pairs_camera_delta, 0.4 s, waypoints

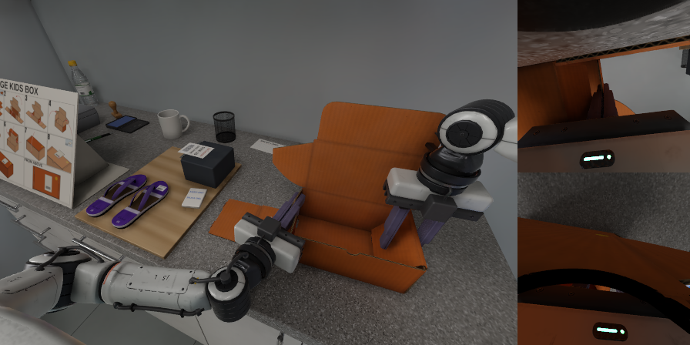R 282 145 448, 1 79 62, 95 18 -24, 40. L 93 64 525, 53 -48 70, -84 -33 42, 2. Base. Head 25 38. Camera 445, 0 -79 -61

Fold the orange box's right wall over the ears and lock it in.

R: position x=+5 y=+4 z=+0 rotation rx=+0.0 ry=-0.4 rz=+0.5 grip=-10 | L: position x=+2 y=+0 z=+0 rotation rx=-0.1 ry=+0.2 rz=+0.1 grip=-2 | base forward=+0 left=+0 turn_left=+0.0
